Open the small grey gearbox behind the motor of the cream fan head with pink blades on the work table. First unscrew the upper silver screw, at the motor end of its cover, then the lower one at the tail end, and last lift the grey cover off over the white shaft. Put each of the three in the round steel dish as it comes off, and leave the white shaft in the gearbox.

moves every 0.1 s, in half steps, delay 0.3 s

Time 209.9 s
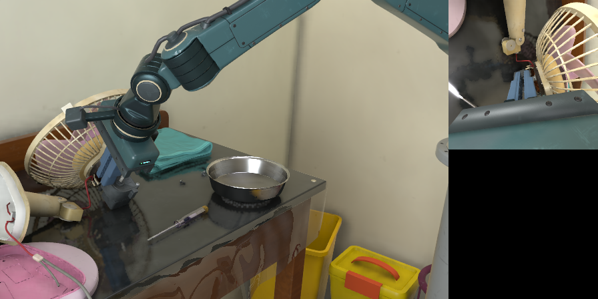C520 R458585456461582541458444572006

hold
R500500500500500500490
R500500500504494497500
R501502498514468485500
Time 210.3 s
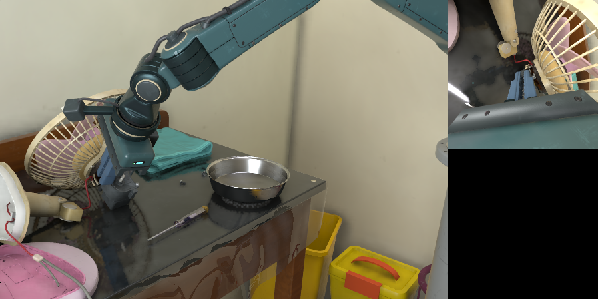C520 R458585456461582541462445574006

R504502497528440469500
R504504497536424462500
R504504497536424462500
R502502496523452476500
R501502498509482491500
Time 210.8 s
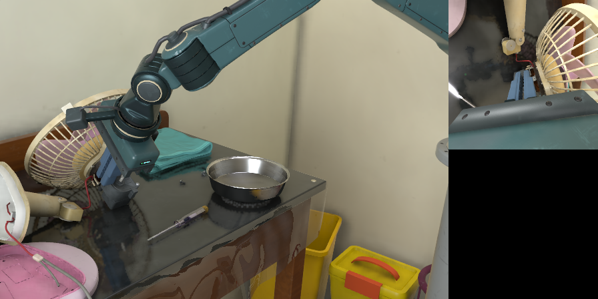C520 R459585456461582541436443552005

R501500498501496498500
R500500500
hold
R500500500500500500509
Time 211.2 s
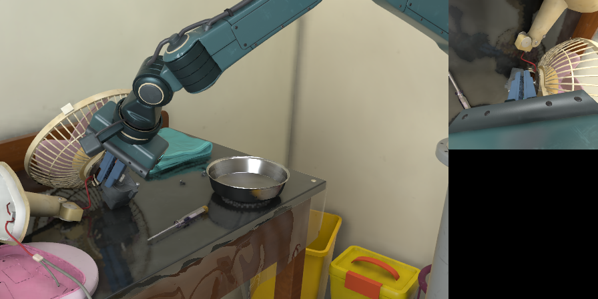C520 R459586456460582542417448523005

hold
R500500500498506504500
R497498501485532517500
R496498503470560530509
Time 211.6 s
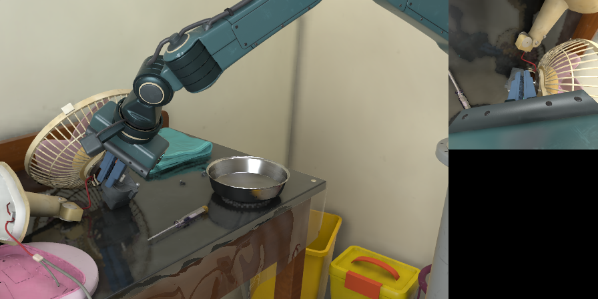C520 R459586456461582541417449523005

R496496505462576537509
R497496505465574536509
R498498504479548525509
hold
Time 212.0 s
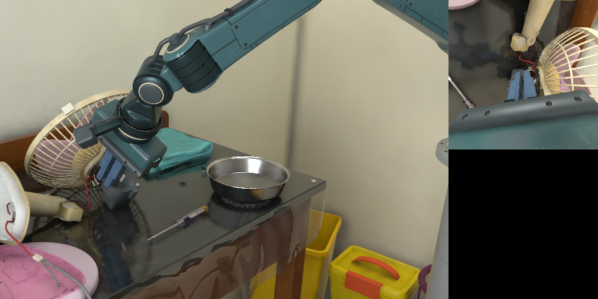C520 R459585456461582541436443552006

R500500500
R500500500500500500500
hold
R500500500500500500490
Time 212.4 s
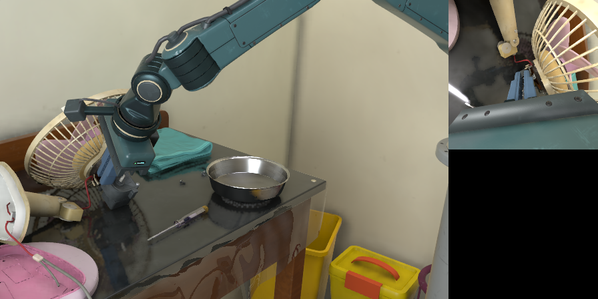C520 R458585456460582542462444574006

hold
R500500500502496496500
R501500498514470485500
R502502496528440469500
R504504497536426462500
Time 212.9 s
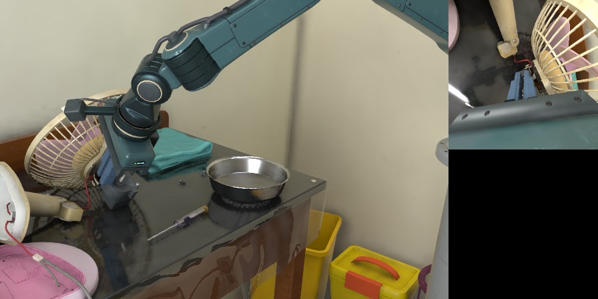C520 R458585456461582542461444573006

R504504497535428464500
R504502497522454477500
R501502498507482490500
hold
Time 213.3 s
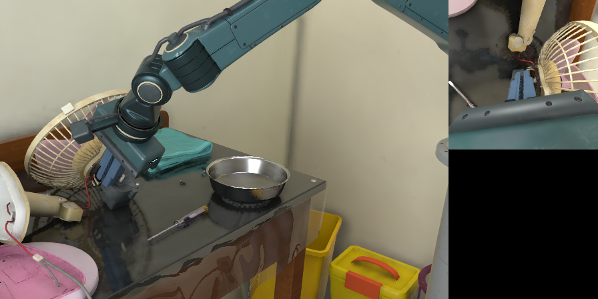C520 R459586456460582542420447528005

R500500500
R500500500500500500509
hold
R500500500498504504500
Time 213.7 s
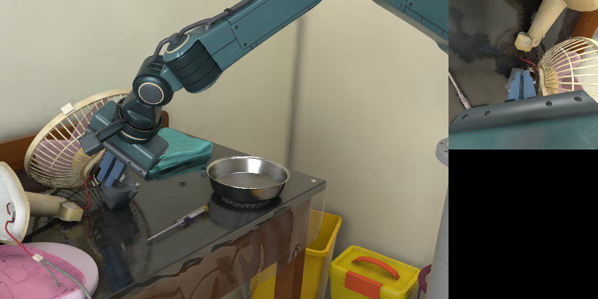C520 R459586456461582541418448525005

R497498501486530515500
R496498503471558528509
R496496503464574538509
R496496503466572537509
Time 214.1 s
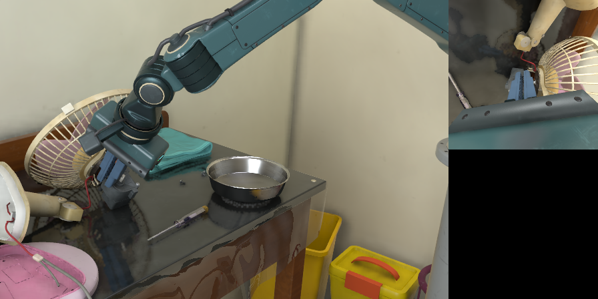C520 R459586456460582542423446533006

R496498503478546523509
R499498502491518509509
hold
hold
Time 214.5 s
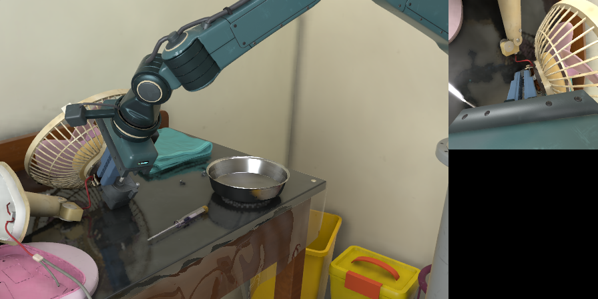C520 R458585456461582541461444573006

R500500500500500500490
R500500500504496497500
R501502498515470483500
R504502497528440469500
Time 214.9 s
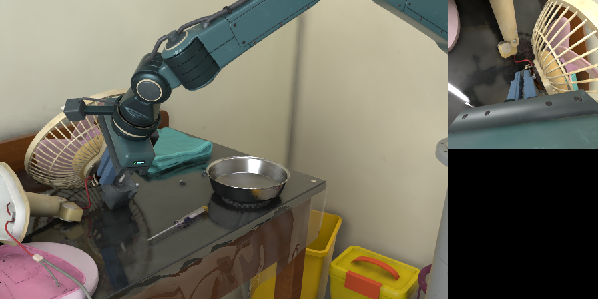C520 R458585456460582541462444574006

R504502497536424462500
R504502497535428464500
R502502496522454477500
R501500498509480491500
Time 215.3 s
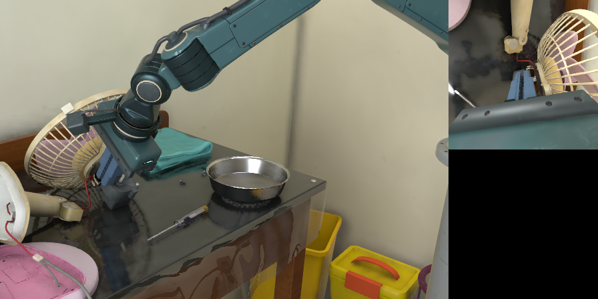C520 R459586456461582542426445538005

hold
hold
R500500500500500500509
R500500500496506503500
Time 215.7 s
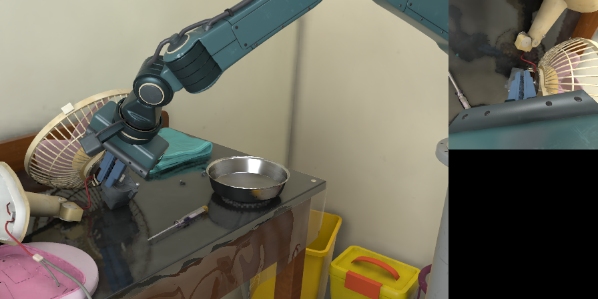C520 R459586456460582542418448523005

R497498501483532516500
R496498503470560530500
R496496503464574538509
R496496503466572537509
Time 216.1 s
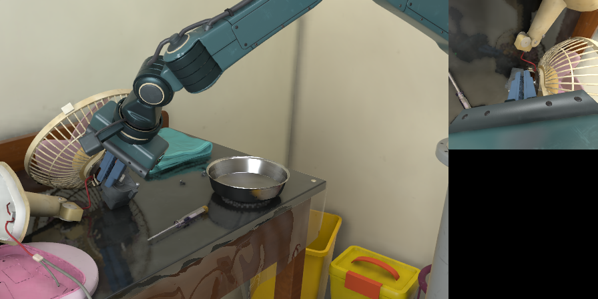C520 R459586456460582541426445539006

R498498504478546523509
R499500502491518509509
hold
hold
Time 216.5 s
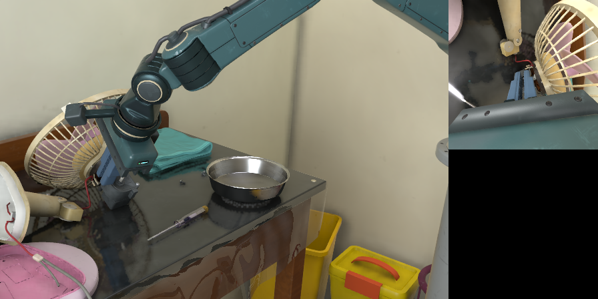C520 R458585456460582541461444573006

R499500502501500498490
R500500500504494497500
R503502499517468484500
R504502497531438468500
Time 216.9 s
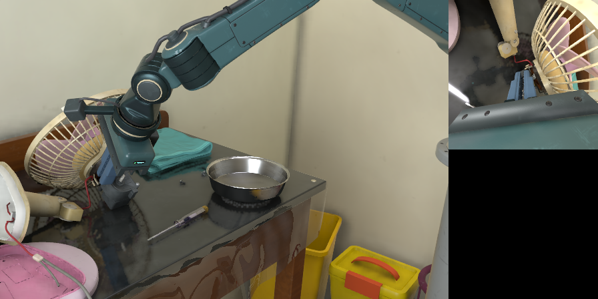C520 R458585456461582541462445574006

R504504495537422460500
R504504495534426461500
R504502497523452476500
hold
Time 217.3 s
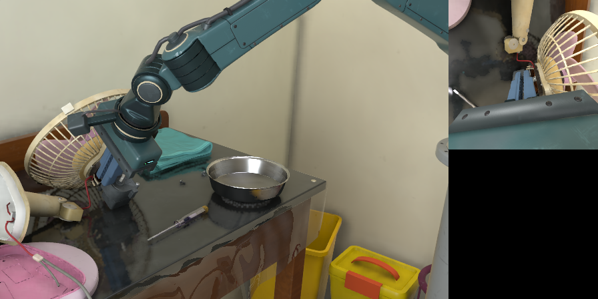C520 R459585456460582542429444543005

hold
hold
R501500498500500500509
R498500499497504501500
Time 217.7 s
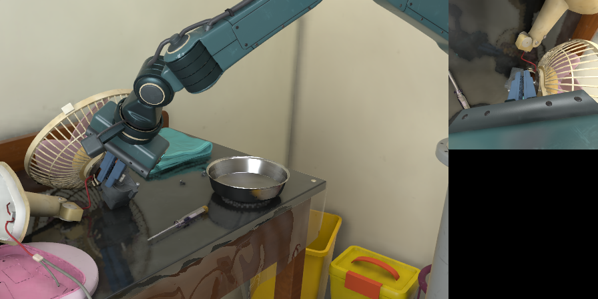C520 R459586456460582542417449521005

R497500501484532515509
R496498503469562532509
R497496505463576540509
R497496505464576538509
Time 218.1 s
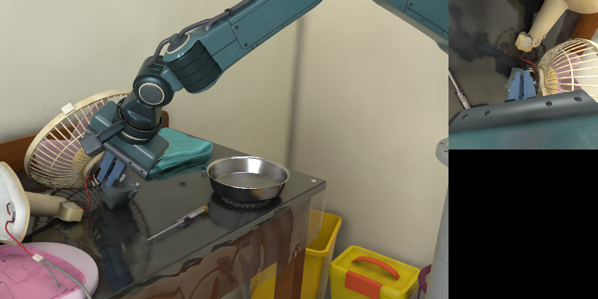C520 R459586456461582541425445537006

R498498504478548523500
R499500502491520509500
R499500502
hold
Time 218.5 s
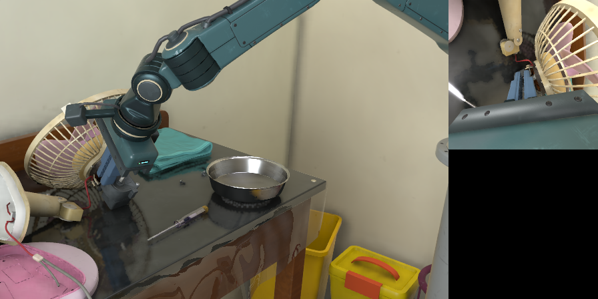C520 R458585456461582541460444573006

R499500502500500500490
hold
R500500500504494497500
R503502499516468485500
R504502497527442471500
R504504495534428463500
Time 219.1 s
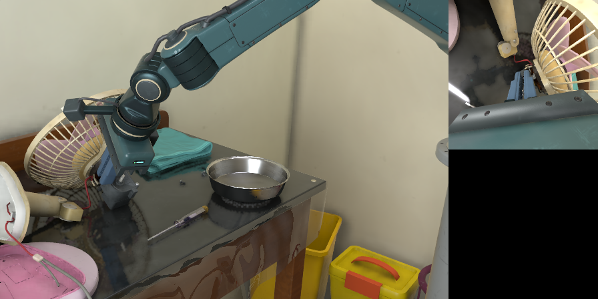C520 R458585456461582541462445574006

R504504495535428464500
R502502496522454477500
hold
R499500497501496498500
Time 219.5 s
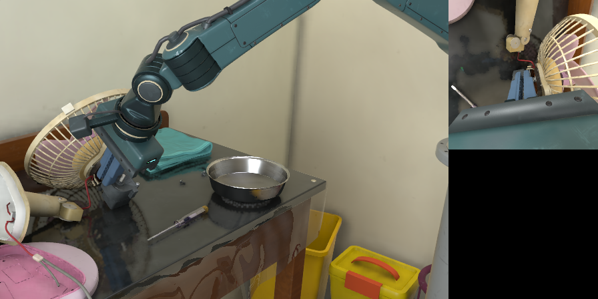C520 R459585456461582541426445539005

hold
hold
R500500500
R500500500500500500509
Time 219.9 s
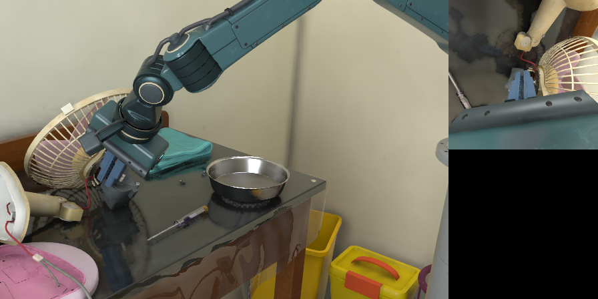C520 R459586456460582542418448524005

hold
R500500500496506503500
R497498501483534516509
R496498503470562530509
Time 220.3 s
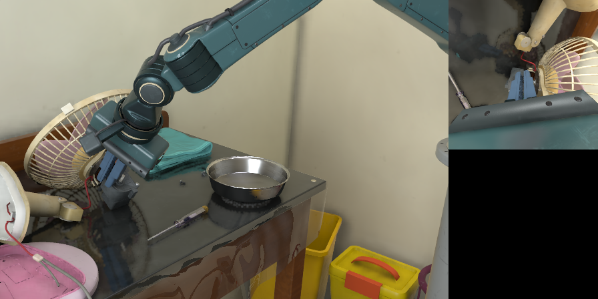C520 R459586456460582542418448524005

R496498505465574536509
R497498505467570535509
R498498504480544524500
R499500502494516508509
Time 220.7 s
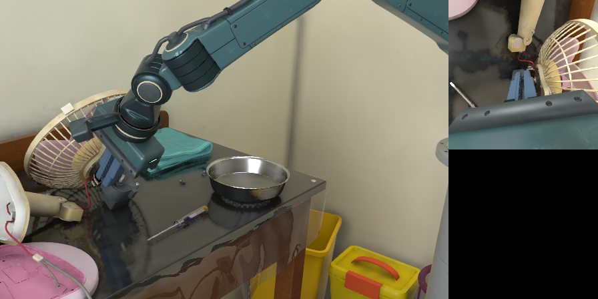C520 R458585456461582541443443559006

hold
hold
R499500502500498500490
R500500500502494496500
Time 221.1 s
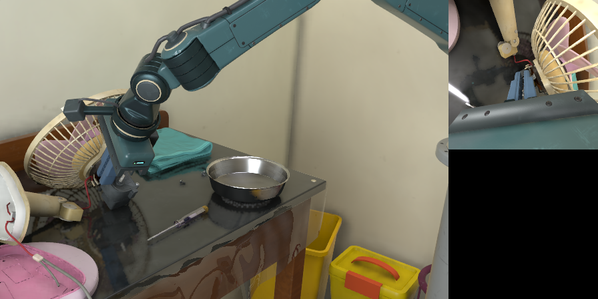C520 R458585456461582542462444574006

R501502498514468485500
R504502497530440470500
R504504495536424462500
R504502497534428463500
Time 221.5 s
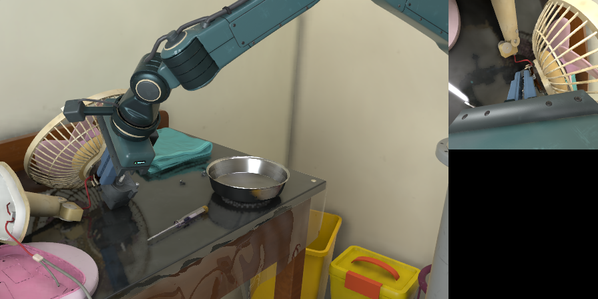C520 R458585456461582541453444568006

R502502496523452476500
hold
R501500498501496498500
hold
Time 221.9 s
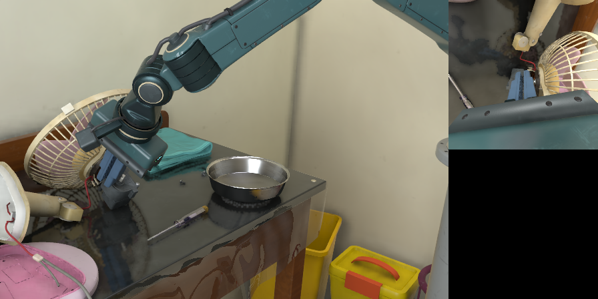C520 R459586456461582542418448524005

R500500500
R500500500500500500509
hold
R500500500496506503500
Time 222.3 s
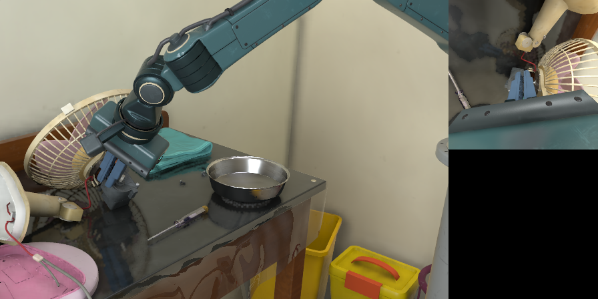C520 R459586455461582541417449522005

R497498501485532517509
R496498503472562531509
R496496503464576538509
R496496505464574538509
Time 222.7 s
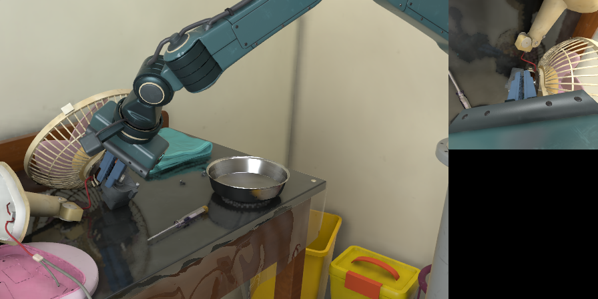C520 R459586456460582542426445538006

R498498504477548524500
R499498502491518509500
hold
hold
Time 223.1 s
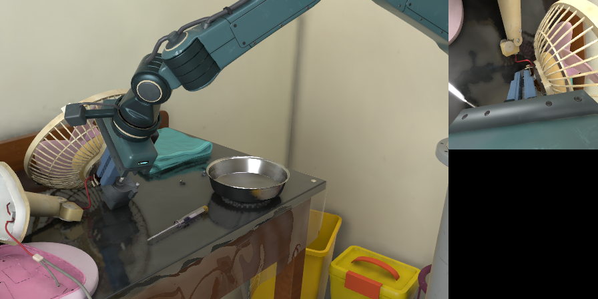C520 R458585456460582541461444573006

R500500500500500500490
R500500500504496497500
R501502498517468484500
R504502497531436468500
R504504497537420460500
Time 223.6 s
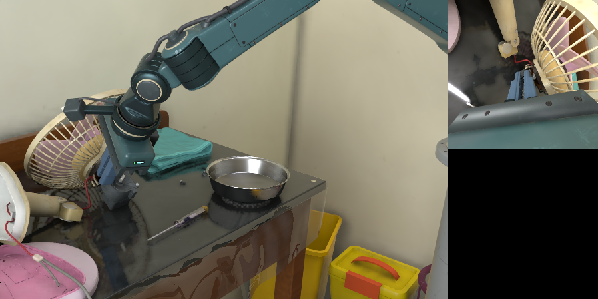C520 R458585456461582541462445574006

R504504497536424462500
R504502497524452474500
R501500498510482489500
R501500498501496498500
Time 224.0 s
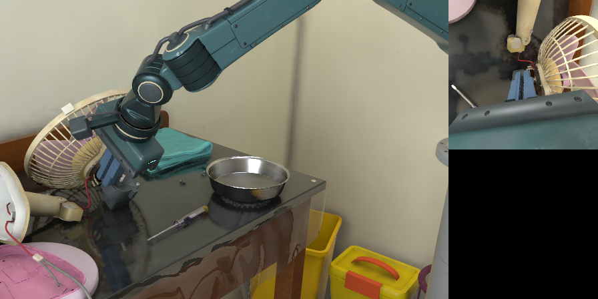C520 R459586456460582541425445537005

hold
hold
R500500500500500500509
R500500500496506503500
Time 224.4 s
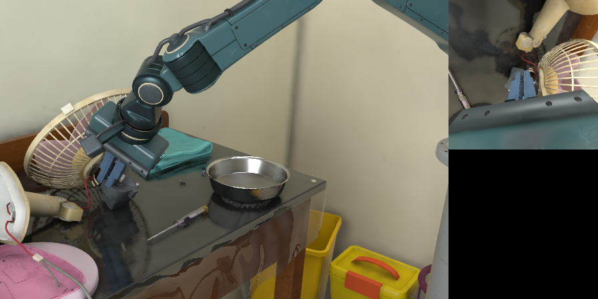C520 R459586455460582541417449521005

R497498501485532517500
R496498503470562530500
R496496505463578540500
R497496505463578540509
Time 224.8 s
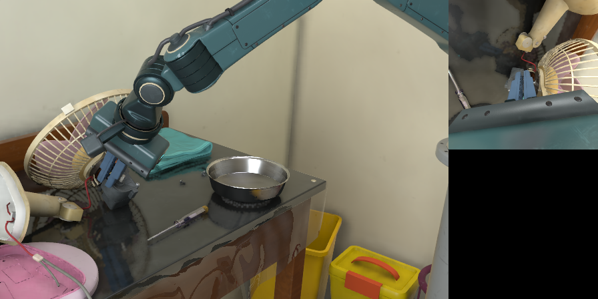C520 R459586455460582541419448526005

R498498504477550524509
R499498502491520509509
hold
hold
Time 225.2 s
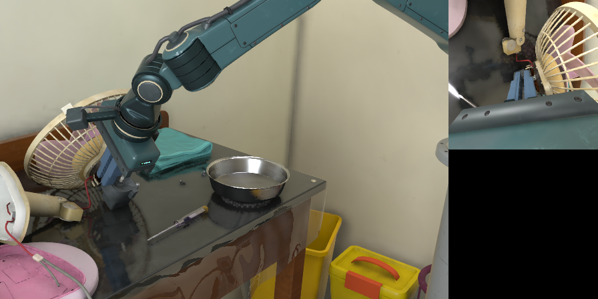C520 R458585456460582541459444572006

R500500500500500500490
R500500500504494497500
R501502498515468483500
R504502497528438469500
R504504497536422462500
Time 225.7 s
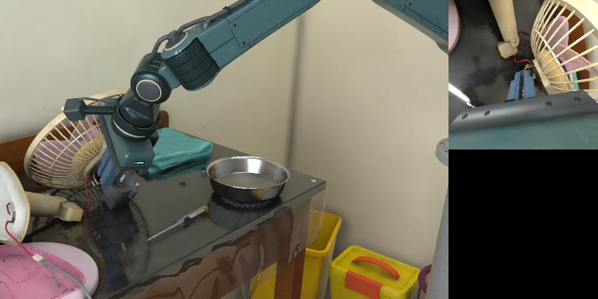C520 R458585456461582541463445574006

R504504497536424462500
R501502498523452476500
R501502498510480489500
hold
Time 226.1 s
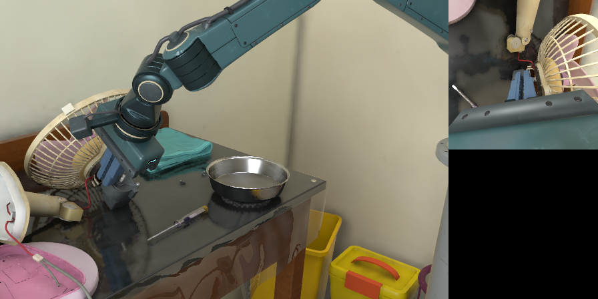C520 R459585456460582541426445538005

hold
R500500500500500500509
R500500500496504503500
R497498501483532516500
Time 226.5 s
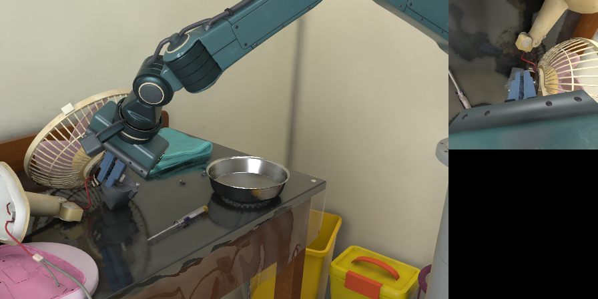C520 R459586455461582542417449523005

R496498503469562532500
R496496505463580540509
R497496505464578538509
R498498504477550524509
R499498502490520511509
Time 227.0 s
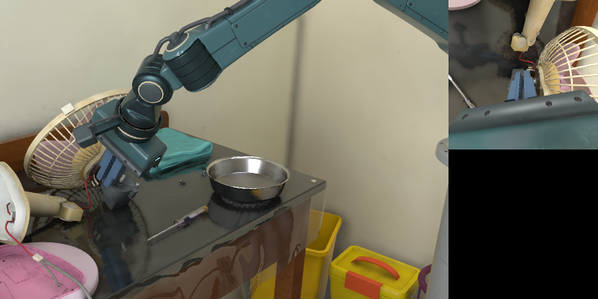C520 R459585456461582541442443559006

hold
hold
R500500500500500500490
R500500500504494497500
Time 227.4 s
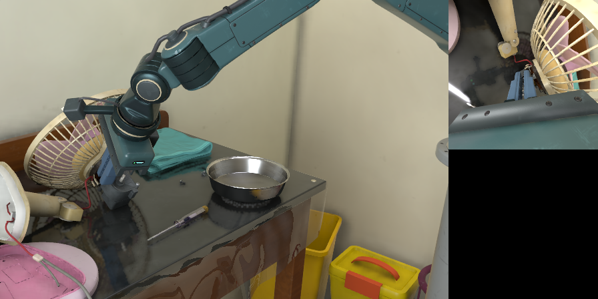C520 R458585456461582541464445575006

R501502498517466484500
R504502497531438468500
R504504497537422460500
R504504497536424462500
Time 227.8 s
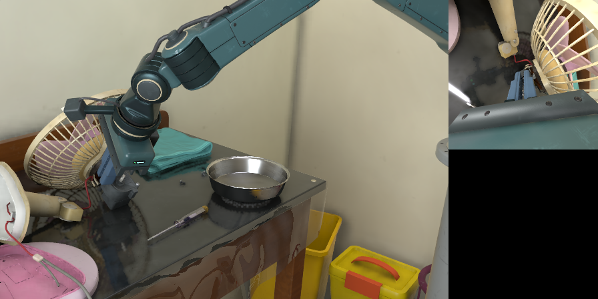C520 R458585456460582541455444569005

R503502499523450476500
R501500498510480489500
hold
hold
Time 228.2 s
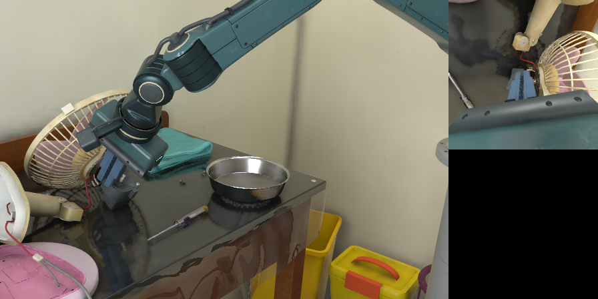C520 R459586456460582541418448523005

R500500500499500502509
R500500500496506503500
R497498501483534516500
R496498503472562531500
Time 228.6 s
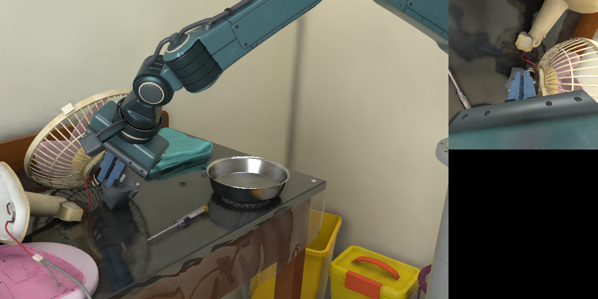C520 R459586456460582541418448523005

R496496505463578540509
R496496505463576540509
R498498504476550526509
R499500502491520509509
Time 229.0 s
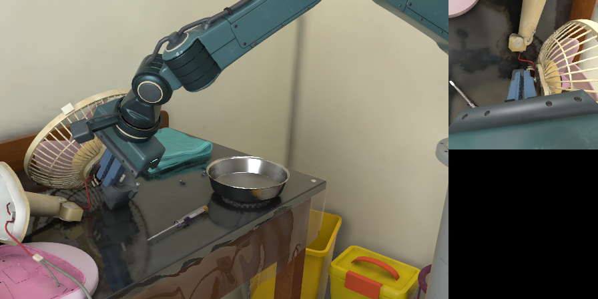C520 R459585456461582541443443559006

hold
hold
R502500501500498500490
R502500501504494497500
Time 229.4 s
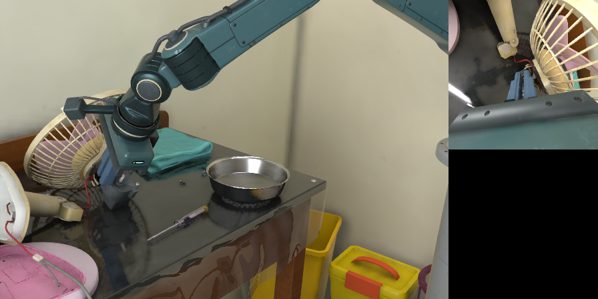C520 R458585456461582541464445576006

R501502498517468484500
R502502496531438468500
R503504495537422460500
R502504496536424462500
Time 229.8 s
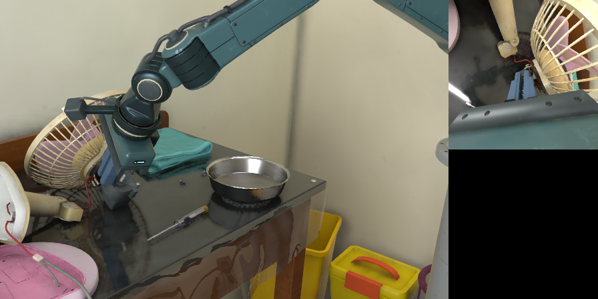C520 R459585456461582542455444569005

R502502496523452476500
R501500498509480491500
hold
hold
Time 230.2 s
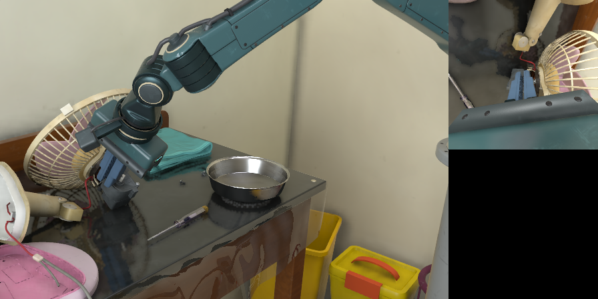C520 R459586456461582542418448524005

R500500500
R500500500500500500509
hold
R500500500496506503500
R497498501483532516509
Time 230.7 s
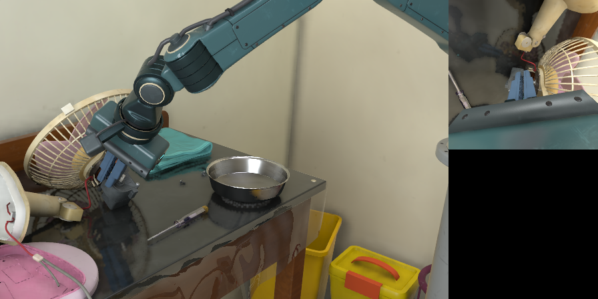C520 R459586455460582542418448523005

R496498503470562530509
R496496505463578540509
R497496505464576538509
R498498504477550524509
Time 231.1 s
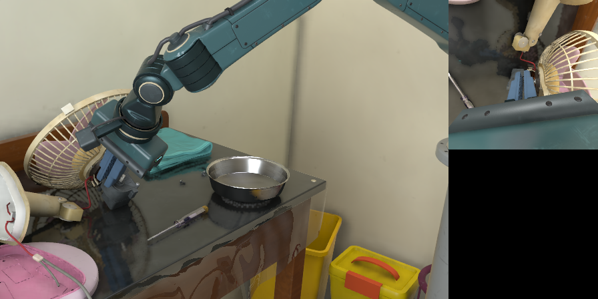C520 R459585456461582541431444546006

hold
hold
R500500500500500500500
hold
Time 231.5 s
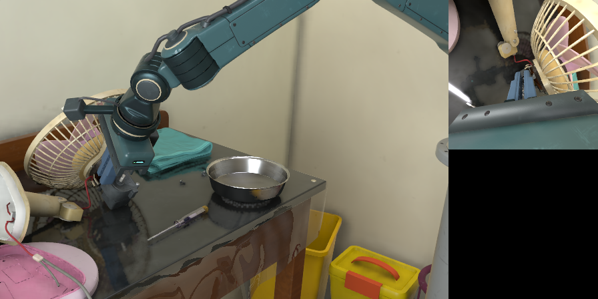C520 R458585456461582542464445575006

R500500500500500500490
hold
R500500500503494499500
R501502498514468485500
R504502497529438467500
R504504497538420458500
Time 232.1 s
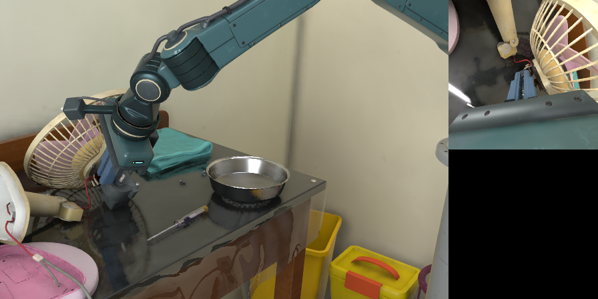C520 R458585456460582542463444575005

R504504495540420459500
R504502497526446475500
R501502498510478489500
hold
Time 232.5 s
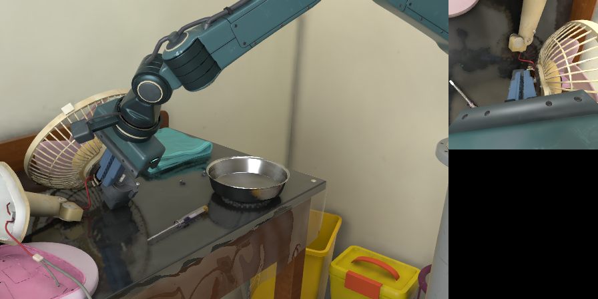C520 R459586456461582542421447531005

hold
R500500500500498500509
R500500500496504503500
R497498501483532516500
